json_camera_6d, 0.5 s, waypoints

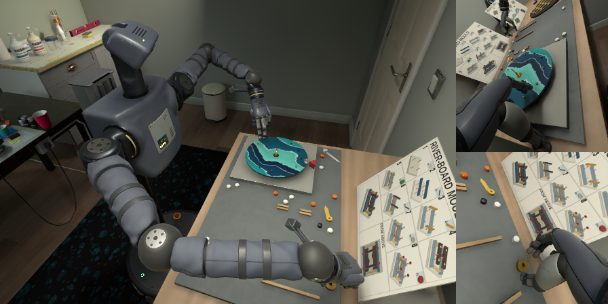R 268 324 665, 4 77 64, 93 -27 26, 36, tips 15 22 125, 23 73 125, 6 72 125, -10 41 66, -22 39 60. L 132 -96 1144, 7 82 57, -21 -55 81, 96, tips 15 12 123, 24 -105 125, 6 -106 125, -10 -40 66, -21 -39 60. Base. Camera 742, -5 -77 -64
{"right": {"position": [0.268, 0.324, 0.665], "rotation": [-0.367, -0.584, 0.724, 0.929, -0.267, 0.256], "gripper": 0.036, "thumb": [0.015, 0.022, 0.125], "index": [0.023, 0.073, 0.125], "middle": [0.006, 0.072, 0.125], "ring": [-0.010, 0.041, 0.066], "little": [-0.022, 0.039, 0.060]}, "left": {"position": [0.132, -0.096, 1.144], "rotation": [-0.975, 0.180, -0.131, -0.209, -0.545, 0.812], "gripper": 0.096, "thumb": [0.015, 0.012, 0.123], "index": [0.024, -0.105, 0.125], "middle": [0.006, -0.106, 0.125], "ring": [-0.010, -0.040, 0.066], "little": [-0.021, -0.039, 0.060]}, "base": [0.000, 0.000, 0.000]}

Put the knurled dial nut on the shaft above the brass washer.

{"right": {"position": [0.269, 0.327, 0.665], "rotation": [-0.367, -0.579, 0.728, 0.929, -0.269, 0.255], "gripper": 0.037, "thumb": [0.015, 0.021, 0.125], "index": [0.023, 0.073, 0.126], "middle": [0.006, 0.073, 0.125], "ring": [-0.010, 0.041, 0.066], "little": [-0.021, 0.038, 0.060]}, "left": {"position": [0.132, -0.096, 1.144], "rotation": [-0.976, 0.174, -0.134, -0.209, -0.548, 0.810], "gripper": 0.096, "thumb": [0.015, 0.012, 0.123], "index": [0.024, -0.106, 0.125], "middle": [0.006, -0.106, 0.125], "ring": [-0.010, -0.040, 0.066], "little": [-0.021, -0.039, 0.060]}, "base": [0.000, 0.000, 0.000]}
